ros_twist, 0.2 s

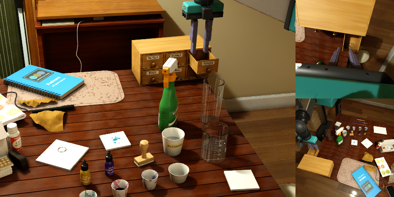R 761 294 154, 0 0 -100, 6 -100 0, 35. Camera -578 764 750, 85 -18 -49, -20 -98 2

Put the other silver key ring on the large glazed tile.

twist: {linear: {x: 0.054, y: -0.080, z: 0.004}, angular: {x: 0.00, y: 0.00, z: 0.00}}
gripper: {position: 0.035}
